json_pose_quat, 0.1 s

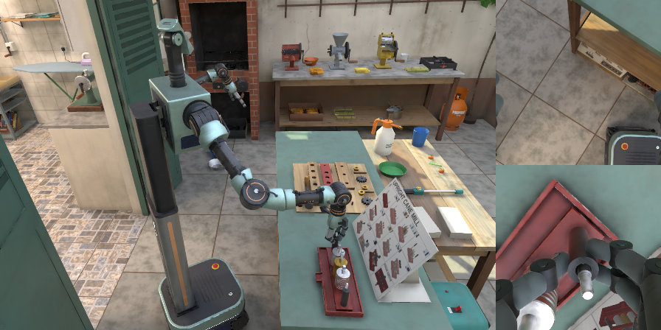R 447 -591 105, 5 1 -100, 97 24 5, 12, tips 0 -14 144, 12 14 145, -12 16 145. L 542 488 310, 44 0 -90, 0 -100 0, 126, tips 0 75 145, 12 -74 147, -12 -74 147. Base. Camera -286 -1339 1100, 36 76 -53, 89 -45 -4
{"right": {"position": [0.447, -0.591, 0.105], "rotation": [0.016, 0.617, 0.787, 0.021], "gripper": 0.012, "thumb": [0.000, -0.014, 0.144], "index": [0.012, 0.014, 0.145], "middle": [-0.012, 0.016, 0.145]}, "left": {"position": [0.542, 0.488, 0.310], "rotation": [0.001, 0.974, 0.000, 0.225], "gripper": 0.126, "thumb": [0.000, 0.075, 0.145], "index": [0.012, -0.074, 0.147], "middle": [-0.012, -0.074, 0.147]}, "base": [0.000, 0.000, 0.000]}

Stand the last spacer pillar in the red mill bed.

{"right": {"position": [0.446, -0.591, 0.102], "rotation": [0.017, 0.617, 0.787, 0.020], "gripper": 0.000, "thumb": [0.000, 0.011, 0.130], "index": [0.012, -0.007, 0.135], "middle": [-0.012, -0.010, 0.132]}, "left": {"position": [0.542, 0.489, 0.310]}}
